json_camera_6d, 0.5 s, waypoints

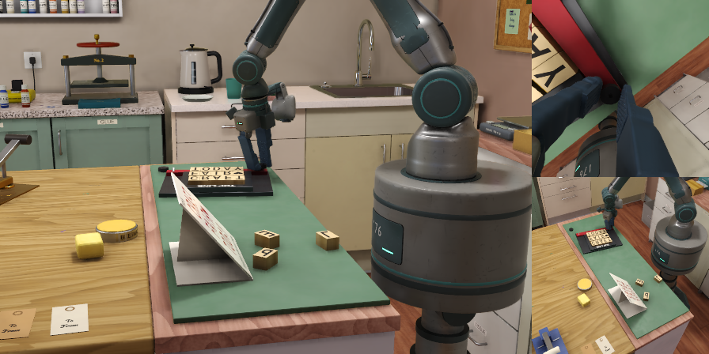R -4 -37 1705, 14 91 38, 68 -37 63, 26. Base. Camera 429, 0 -97 -24
{"arm": {"position": [-0.004, -0.037, 1.705], "rotation": [-0.716, -0.173, 0.676, 0.684, -0.367, 0.630], "gripper": 0.026}, "base": [0.000, 0.000, 0.000]}

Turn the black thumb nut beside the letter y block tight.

{"arm": {"position": [0.000, -0.034, 1.691], "rotation": [0.372, -0.223, 0.901, 0.909, -0.107, -0.402], "gripper": 0.020}, "base": [0.001, -0.001, 0.000]}
